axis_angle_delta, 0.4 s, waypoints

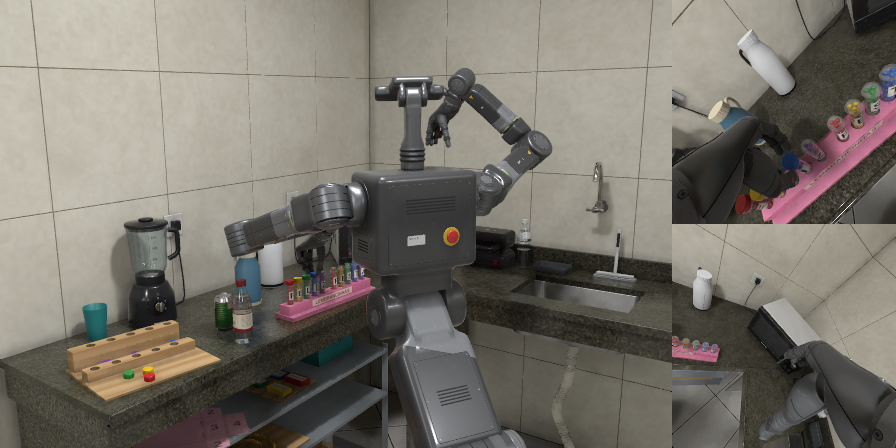R 392 -330 539, 0 0 -100, 100 0 0, 96, tips 15 -12 123, 21 106 124, 4 106 125, -13 107 122, -28 104 102. L 466 95 132, 0 0 -100, -96 -28 0, 31, tips 14 -24 124, 24 -70 125, 6 -70 125, -10 -42 58, -22 -41 52. Base. Camera -1383 804 681, 90 -39 -19, -40 -92 -1

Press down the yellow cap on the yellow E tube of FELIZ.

right position: 0.0 0.0 0.0
left position: -1.6 3.7 3.3; rotation: 0.02 0.00 -1.00 7.0; gripper: 3.3; thumb: 0.1 0.1 0.0; index: 0.0 -0.1 0.0; middle: 0.0 -0.1 0.1; ring: 0.0 0.1 0.5; little: 0.1 0.2 0.6
base: 0.0 0.0 0.0
